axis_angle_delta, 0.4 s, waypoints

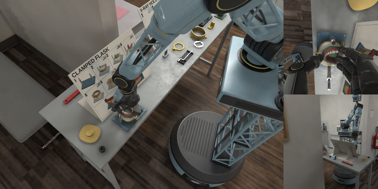R 542 311 67, 2 -2 -100, 96 -27 2, 35, tips 0 -35 176, 30 31 178, 0 24 177, -30 32 179. Base. Camera 303 749 924, 20 -53 -83, -93 -36 0

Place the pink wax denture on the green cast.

position: 0.0 0.0 -0.1; gripper: 5.6; thumb: 0.0 -1.1 0.0; index: 0.0 1.0 0.0; middle: 0.0 1.5 0.1; ring: 0.0 0.9 0.0
base: 0.0 0.0 0.0
